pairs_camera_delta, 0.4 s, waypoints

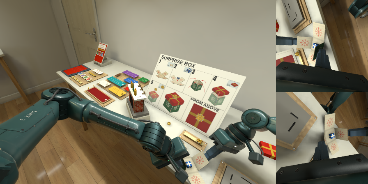R 255 243 476, -52 75 40, -83 -36 -42, 0. L 147 256 462, 52 65 56, -84 51 18, 0. Base. Camera 508, 0 -82 -57

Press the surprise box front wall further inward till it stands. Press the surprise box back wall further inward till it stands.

R: position x=-8 y=-4 z=-4 rotation rx=+0.0 ry=+0.0 rz=-0.1 grip=+5 | L: position x=+2 y=+10 z=+8 rotation rx=+0.0 ry=+0.0 rz=+0.0
